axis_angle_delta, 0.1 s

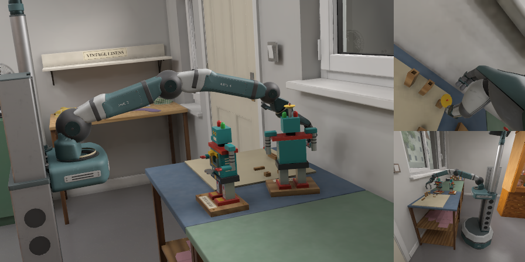R 841 -115 111, 0 0 -100, 99 -17 0, 52, tips 16 13 124, 24 81 126, 6 81 126. Base. Camera -36 -1516 557, 32 92 -22, 94 -34 -8

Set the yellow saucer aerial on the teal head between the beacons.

position: -0.1 0.0 -2.7; gripper: 5.2; thumb: 0.0 0.0 0.0; index: 0.0 0.0 0.0; middle: 0.0 0.0 0.0
base: 0.0 0.0 0.0
